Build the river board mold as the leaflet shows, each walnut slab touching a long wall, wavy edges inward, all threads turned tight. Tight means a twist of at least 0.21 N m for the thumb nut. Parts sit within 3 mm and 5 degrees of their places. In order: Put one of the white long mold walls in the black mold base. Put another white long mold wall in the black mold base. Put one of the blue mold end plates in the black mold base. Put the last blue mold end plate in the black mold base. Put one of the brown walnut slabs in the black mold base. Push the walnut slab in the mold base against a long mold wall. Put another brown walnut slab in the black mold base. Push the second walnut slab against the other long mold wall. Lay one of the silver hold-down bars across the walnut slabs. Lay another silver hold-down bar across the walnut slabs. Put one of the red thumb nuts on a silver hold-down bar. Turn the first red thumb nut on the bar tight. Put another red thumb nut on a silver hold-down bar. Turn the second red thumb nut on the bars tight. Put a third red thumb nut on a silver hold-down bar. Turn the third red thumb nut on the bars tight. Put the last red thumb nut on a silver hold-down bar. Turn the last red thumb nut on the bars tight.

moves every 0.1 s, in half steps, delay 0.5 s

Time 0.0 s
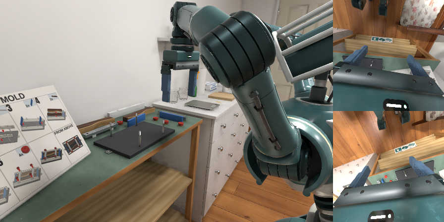C516 R570524470499600499434499425110e639489490 L512532403500600500434499424110e525497331

hold
R500496500 L500496500
R500488500e500488500 L500488500e500488500
R500476500e500474500 L500476500e500474500
R500466500e500464500 L500466500e500464500
R500456500e498460499 L500456500e502460501
R500450500e499458498 L500450500e501456502
R500452500e499458498 L500452500e501456502
R500458500e500460500 L500456500e500458500
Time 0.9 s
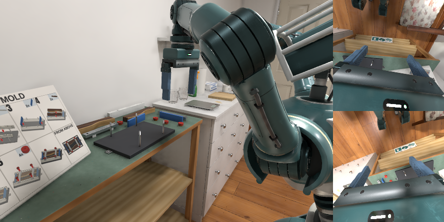C516 R570522470499600499434499425110e639488489 L512530403500600500434499424110e525496331

R500460500e500460500 L500460500e500460500
R500462500e500460500 L500464500e498462499
R500462500e500460500 L500462500e500460500
R500460500e500460500 L500460500e500460500
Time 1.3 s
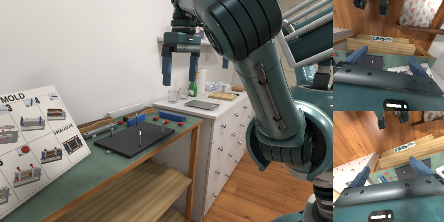C516 R570512470499600499434499425110e639480489 L512520403500600500434499424110e526488331

R500460500e500460500 L500460500e500460500
R500460500e500460500 L500460500e500460500
R500462500e500460500 L500462500e500460500
R500462500e499460502 L500462500e500460500
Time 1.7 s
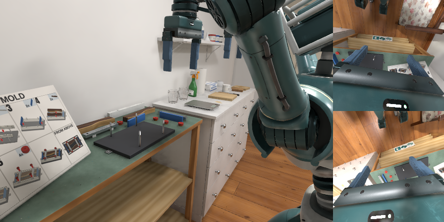C516 R570502470499600499434499425110e639468489 L512510403500600500434499424110e526476331

R500460500e499460502 L500460500e500460500
R500460500e500460500 L500460500e500460500
R500462500e500460500 L500462500e500460500
R500466500e501460502 L500466500e499462498
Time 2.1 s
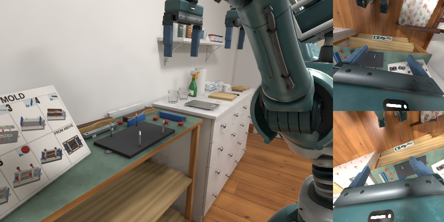C516 R570494470499600499434499425110e639462489 L512502403500600500434499424110e526470331

R500476500e503466503 L500476500e497468497
R500488500e501480502 L500488500e497482497
Re500496500
hold
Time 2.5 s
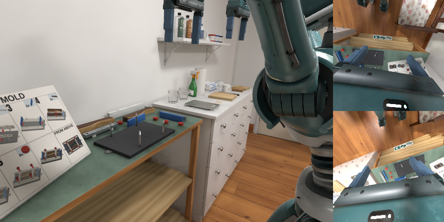C516 R570485470499600499434499425110e639453489 L512493403500600500434499424110e526461331

hold
hold
R500500500
B501500503
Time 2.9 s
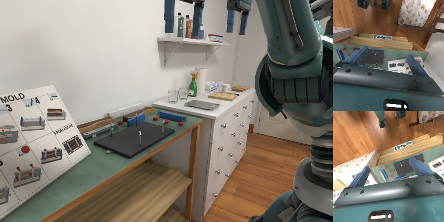C516 R570481470499600499434499425110e639446490 L512489403500600500435499424110e525454331

B504499510
B507497519
B510496528
B514495536
B517494544
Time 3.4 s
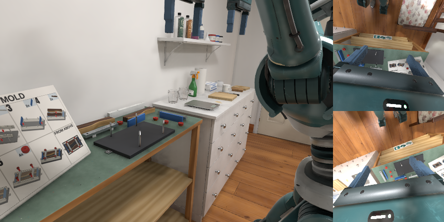C516 R570481470499600499434499425110e639446489 L512489403500600500434499424110e525454331

B519493552
B522492558
B524491564
B526491569
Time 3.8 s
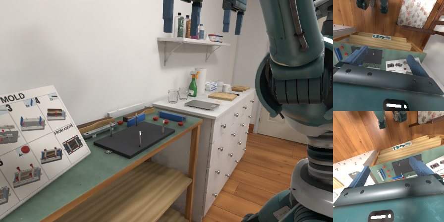C516 R564481470499600499438499421110e633446493 L511489400500600500439499421110e527454329

B527491574
B529491577
B530491578
B530490579
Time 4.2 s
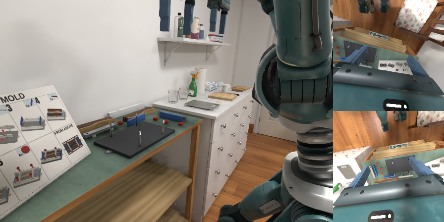C516 R546481468500600499453499412110e606446504 L506489390500600500454499411110e537454322

B530490580
B530490579
B529491577
B528491574
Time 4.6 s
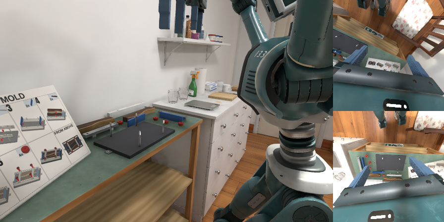C516 R524481461500600499475499403110e573446510 L503489376500600500475499403110e548454316

B526491570
B524491566
B522492560
B520493553
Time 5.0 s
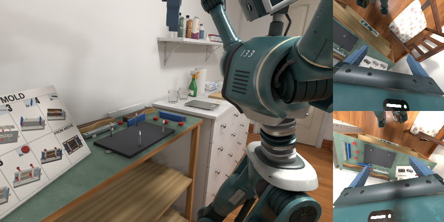C516 R506481450500600499496499400110e547446509 L503489362500600499497499400110e559454314

B517494546
B514495539
B511496530
B508497521
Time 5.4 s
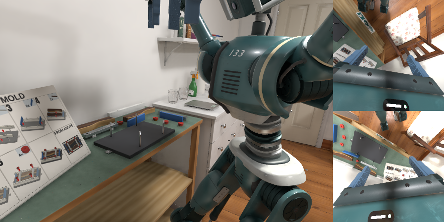C516 R490481435500600499518499402110e517446502 L506489349500600500519500402110e571454314

B505498513
hold
hold
R494510513499508502500 B500500500
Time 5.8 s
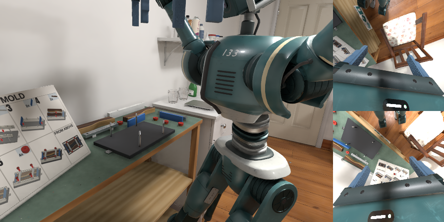C516 R480481422501600499533499406110e496446492 L511489339500600500534499406110e580454315

R482524526497516503495
R468542544494528506500e491524556
R456556560493540510494e481540574
R451568571490548512500e476558585
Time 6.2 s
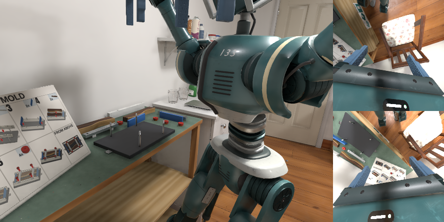C516 R479481419501600499536499407110e493446490 L511489338500600499537499407110e581454316

R447574576488550511496e481570590
R444574579486552510500e483582589
R442574579486552510495e493586586
R442574579484552510500
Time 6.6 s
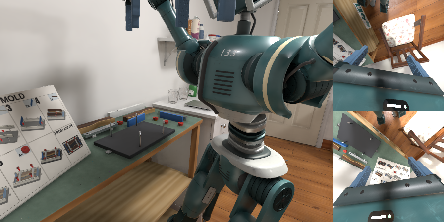C516 R473488426496600496520497402101e491451501 L512489338500600500537499407110e582454316

R444574579483552509496e510596576
R444574579481550509500
R442574579481550509495
R443574577479550508500
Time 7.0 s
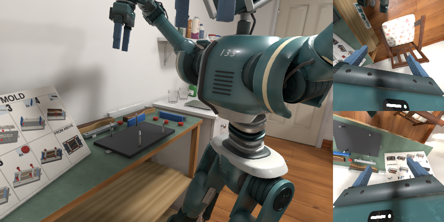C516 R463502441487599491487489401096e487464516 L512489338500600500537499407110e582454316

R442576574477550506494
R439578569474550504500
R434580565472552504494
R431580560470552503500
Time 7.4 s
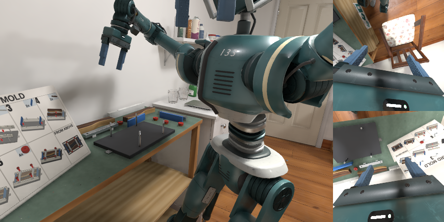C516 R448521460475595484447472420083e491491537 L512489338500600499537499407110e582454316

R427582555467552505491
R423582547465552504500
R419584540464550501491
R417584531462550501500
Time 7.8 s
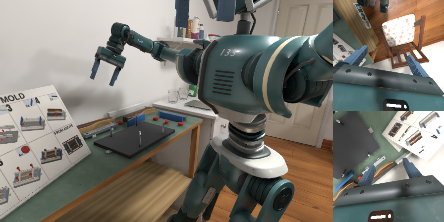C516 R435539476464591478423458453072e500509545 L512489338500600499537499407110e582454316

R416584522462548501493
R415578510465540500500e440482471 Le502500501
R416570493469532499500e428492463
R418566473475526501500
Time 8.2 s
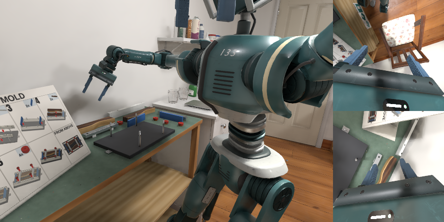C516 R418557487453584472413451498057e504514547 L512489338500600499537499407110e582454316

R428550457485516502500
R440532450491508501500
R449524447
R460516452
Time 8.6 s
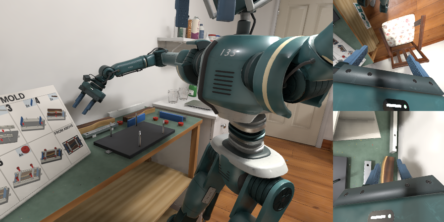C516 R403572492445578469417455534046e497510543 L511489338500600499537499407110e582454316

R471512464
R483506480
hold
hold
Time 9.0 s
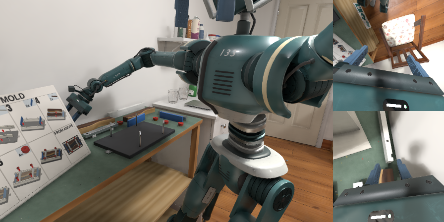C516 R387585484441573467423461551046e478511529 L512489338500600499537499407110e582454316

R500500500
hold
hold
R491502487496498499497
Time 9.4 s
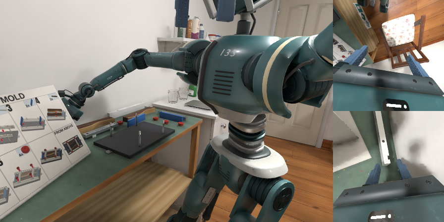C516 R381587477441573467423461551046e473512524 L512489338500600499537499407110e582454316

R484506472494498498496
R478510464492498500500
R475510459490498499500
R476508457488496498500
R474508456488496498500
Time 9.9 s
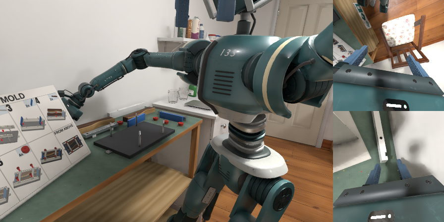C516 R381587477441573467423461551046e473512524 L512489338500600499537499407110e582454316

R474510456488498498500
R476510457488498498500
R476512463490498499500
R476516470494498500500
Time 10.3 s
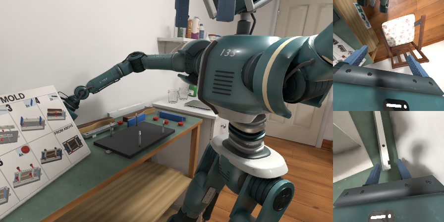C516 R376589468442571460422466552046e469518517 L512489338500600499537499407110e582454316

R477522474
R479524479500500500497
R482522484
R483520486
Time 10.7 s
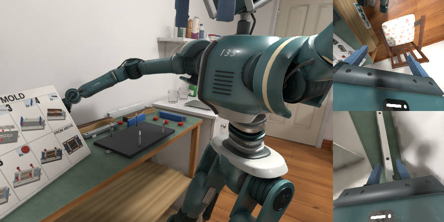C516 R371591459445568452420472553042e465526509 L512489338500600499537499407110e582454316

R490512491
hold
hold
hold
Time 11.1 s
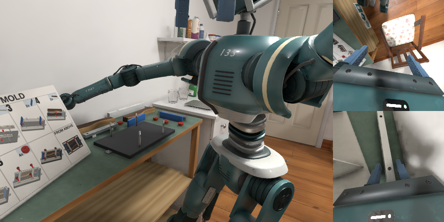C516 R366595454445567450419473553039e463531501 L512489338500600499537499407110e582454316

hold
R500500500500500500461
hold
hold
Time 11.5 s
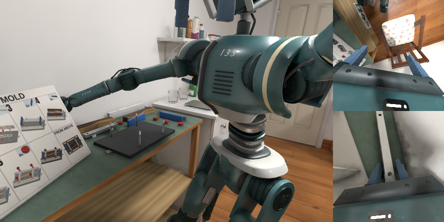C516 R364598452445567450419473553039e462534496 L512489338500600499537499407110e582454316

hold
hold
hold
hold
hold
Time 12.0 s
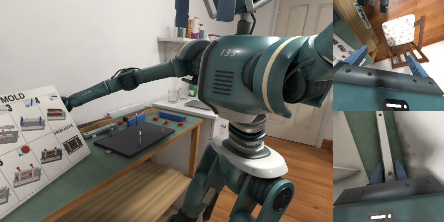C516 R364598452445567450419473553025e462534496 L512489338500600499537499407110e582454316

R505490510
R511476520
R515462527
R522456530
R530458539496500499500
R536464547495500496500
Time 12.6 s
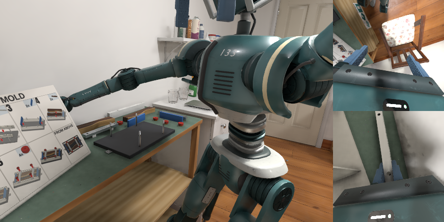C516 R364598452445567450419473553020e462534496 L512489338500600499537499407110e582454316

R544472560494500494500
R553478566492502493500
R556480570492502491500e548478567
R556484570492502491500e547476558
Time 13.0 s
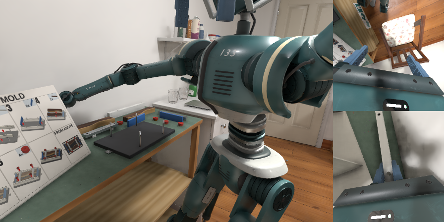C516 R368592458445568451419473553020e464528506 L511489338500600499537499407110e582454316

R555484571492502491500e554484556
R557484572493500489500e554486550
R560484569493500489500
R562480565492502491500
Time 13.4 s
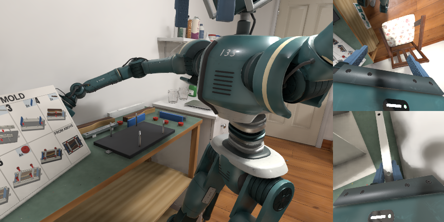C516 R377585470448568449419479554020e472522522 L511489338500600499537499407110e582454316

R567480560492500491500
R571476553494498492500
R574474544494498494500
R572474537495498494500
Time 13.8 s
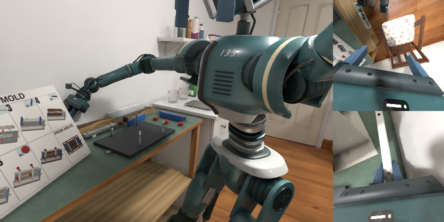C516 R392582488453570445418489556020e487517537 L511489338500600499537499407110e582454316

R556478528497498497500
R539484516497498497500
R519492506
hold
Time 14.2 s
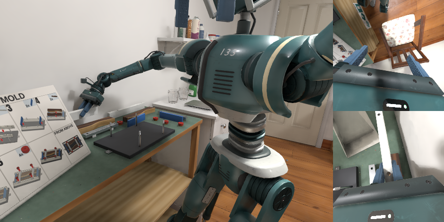C516 R407577501458570443417496556020e501512546 L511489338500600499537499407110e582454316

hold
hold
R499498498 B500500499
R495498494 B500500497
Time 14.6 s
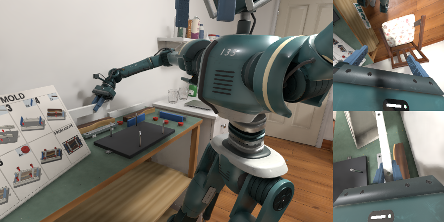C516 R417573506460570441417500555020e508509549 L512489338500600499537499407110e582454316

R495498490498498501500 B500500495
R492498485 B500500494
R491498481499496502500 B500500492
R489498476499494502500 B500499489
R487498475 B500499487
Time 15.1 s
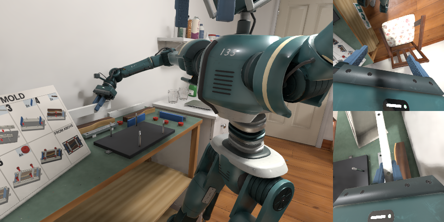C516 R418573506461570441417500555020e509509549 L511489338500600499537499407110e581454316

R485498473498496501500 B500500486
R483498466498494501500 B500500485
R482496463500492500500 B500499484
R480498463500492500500 B500499482
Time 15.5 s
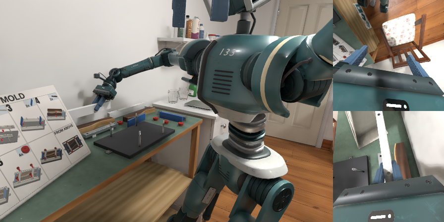C516 R418573506460570440417500555020e509510549 L510489339500600499535499406110e579454316

R479498460498492501500 B500500481
R480498456498492501500 B500500480
R479498454499492502500 B500499479
R477498453499492502500 B500499478
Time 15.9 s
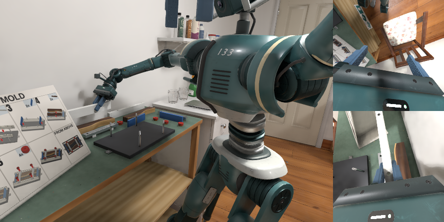C516 R418573506460569440417500555020e510511550 L506489341500600499531499405110e575454315

R475498451499492502500 B500499477
R476498449500490500500 B500499476
R476496449498490499500 B500499476
R475498451498490501500 B500500477
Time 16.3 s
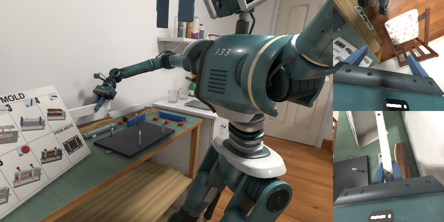C516 R418573506461570440416500555020e510514551 L501489345500600499525499403110e568454315

R475498451499492502500e460500481 B500500477
R476496449499492502500 B500499476
R475496451498490501500 B500499477
R477500453498490501500 B500499477
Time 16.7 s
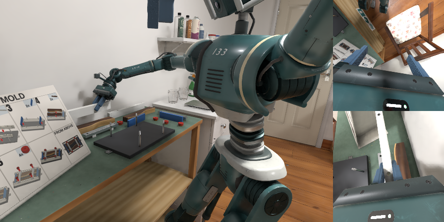C516 R418573506461570441417500555020e511517552 L495489351500600499518499402110e558454316

R477498453500492500500 B500499478
R478498456500492500500 B500500479
R480498456499492502500 B500500480
R481498459499492502500 B500499481
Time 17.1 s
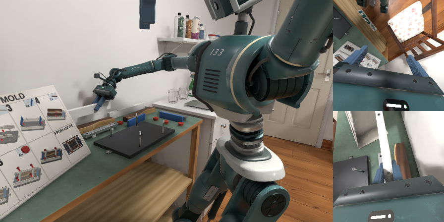C516 R418573506460570441417500556020e511517552 L490489356500600499511499401110e552454317

R482498463498494501500 B500499482
R483498468498494501500 B500500483
R485498468500494500500 B500500485
R486498471500494500500 B500499487
